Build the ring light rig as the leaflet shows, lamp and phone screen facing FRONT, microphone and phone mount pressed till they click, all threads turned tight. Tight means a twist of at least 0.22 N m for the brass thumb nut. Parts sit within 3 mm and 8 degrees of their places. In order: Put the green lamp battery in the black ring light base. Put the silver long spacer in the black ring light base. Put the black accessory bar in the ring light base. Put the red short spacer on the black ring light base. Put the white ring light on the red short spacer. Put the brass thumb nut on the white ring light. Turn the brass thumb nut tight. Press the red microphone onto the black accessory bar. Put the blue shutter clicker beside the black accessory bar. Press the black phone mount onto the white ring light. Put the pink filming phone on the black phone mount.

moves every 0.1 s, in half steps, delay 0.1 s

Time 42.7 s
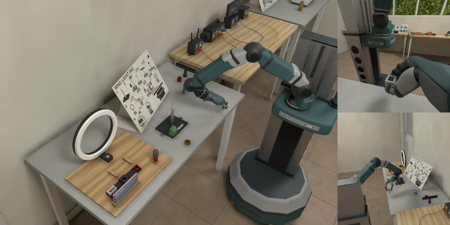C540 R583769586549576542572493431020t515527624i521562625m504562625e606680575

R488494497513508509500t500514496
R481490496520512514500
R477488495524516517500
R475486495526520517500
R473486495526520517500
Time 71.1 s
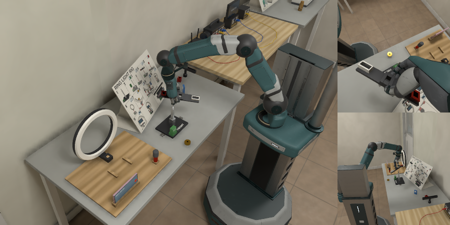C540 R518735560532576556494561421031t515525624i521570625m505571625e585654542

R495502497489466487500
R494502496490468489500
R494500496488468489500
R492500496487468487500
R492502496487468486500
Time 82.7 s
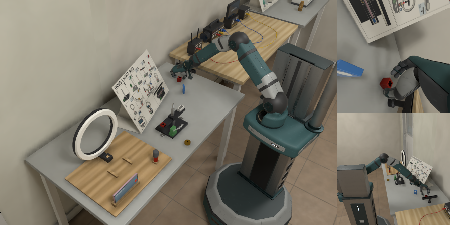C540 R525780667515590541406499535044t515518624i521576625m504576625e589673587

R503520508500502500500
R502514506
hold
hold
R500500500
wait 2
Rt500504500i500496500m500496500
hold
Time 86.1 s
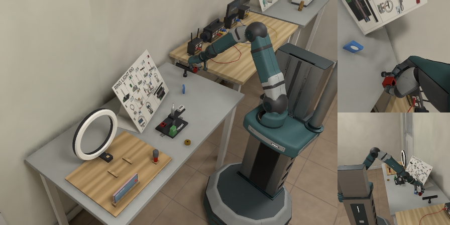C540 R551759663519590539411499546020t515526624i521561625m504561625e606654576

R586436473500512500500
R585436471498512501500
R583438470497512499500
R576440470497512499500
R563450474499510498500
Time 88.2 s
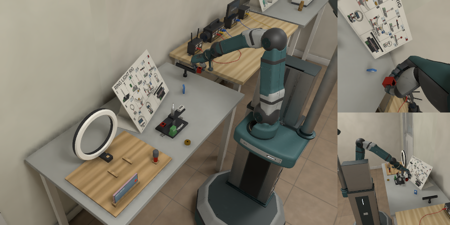C540 R545735618518590539410500544020t515526624i521560625m504561625e606640526

B558503553
R502498500 B550502546
B539502536
R502500502 B527501524
B514501511
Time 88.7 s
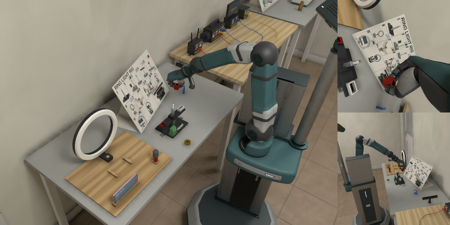C540 R513734575511590542403500525020t515526624i521560625m504561625e590640496

R502500504 B508500498
B514500487
B528500474
B541499463
R498500498 B551498453
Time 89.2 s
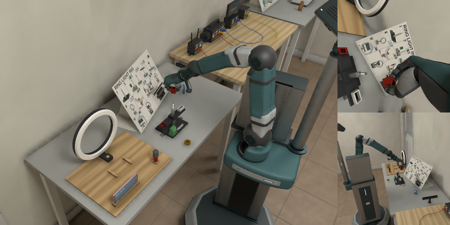C540 R511734570512590541404500529020t515526624i521560625m504561625e584640487

B558497447
R500500500 B562497443
B563497443
B562497445
B557497449
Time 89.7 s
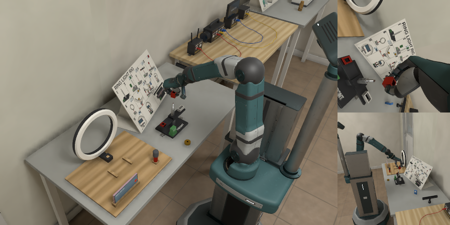C540 R511734562519590538411500546020t515526624i521560625m504561625e570640469

R500500500 B548498457
B537499468
B525499479
R500500500 B511500490
hold
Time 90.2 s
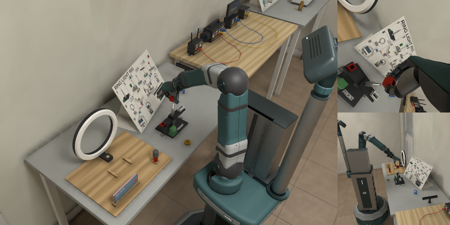C540 R510734555525590535419500559020t515526624i521560625m504561625e554640454

hold
hold
hold
hold
hold
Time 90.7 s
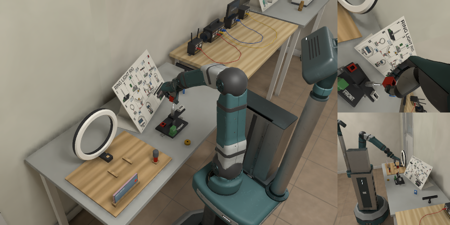C540 R510735555525590535419500558020t515526624i521560625m504561625e554640454

hold
R502510508
R505520515502502499500
R506524517503502501500
R504518513503502501500
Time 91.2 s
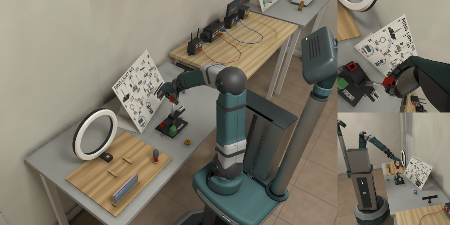C540 R510737557525590535419499559020t515526624i521560625m504561625e553641457

R502510508
R501506504
hold
hold
hold
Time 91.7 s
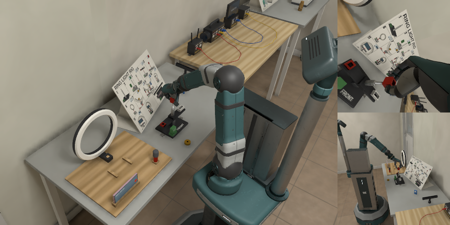C540 R511740559525590536420499560020t515526624i521560625m504561625e552641459

R501518502
R501536502498502501500
R501546502
R500544500500500500500
R501532497
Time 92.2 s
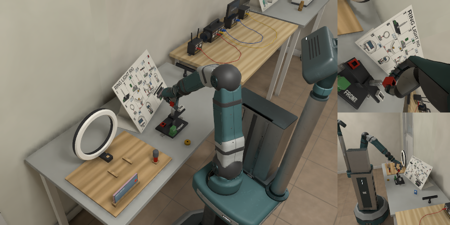C540 R511748559525590535420499560020t515526624i521560625m504561625e550643464

R499520498
R500510500
R500506500
hold
hold
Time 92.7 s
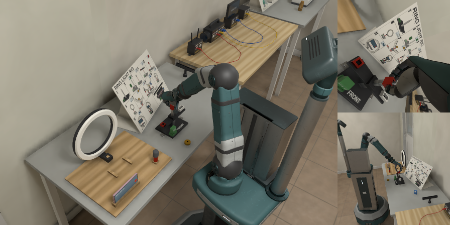C540 R511751559525590535420499560020t515526624i521560625m504561625e549643466

hold
R500518500
R500534500
R500544500
R500542500
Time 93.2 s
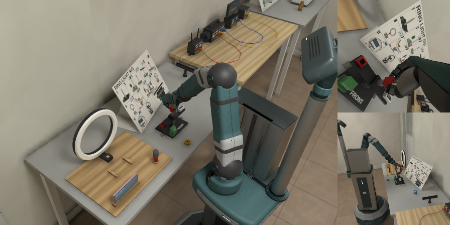C540 R511757559525590535420499560020t515526624i521560625m504561625e548645469

R500534500
R500524500
R500512500
hold
hold
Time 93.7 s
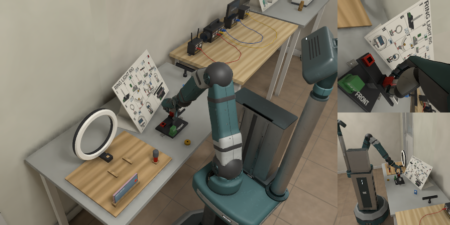C540 R511762559525590535420499560020t515526624i521561625m504561625e546647473

Rt500508499i500495499m500497499
Rt501500500i500499500m500499500
Rt500498500i500502500m500502500
Rt500496500i500504500m500504500
Rt500493500i500511500m500511500
Ri500511500
Rt500499500i500507500
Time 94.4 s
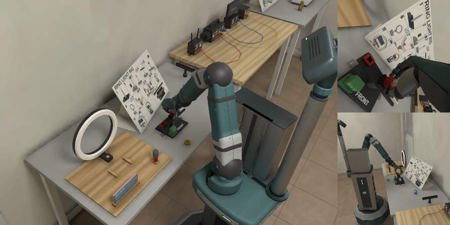C540 R511763559525590535420499560034t515520624i521568625m504569625e546647473

hold
R497488497
R492470490500498500500
R487454481500496500500t500501500
R484442478500494500500
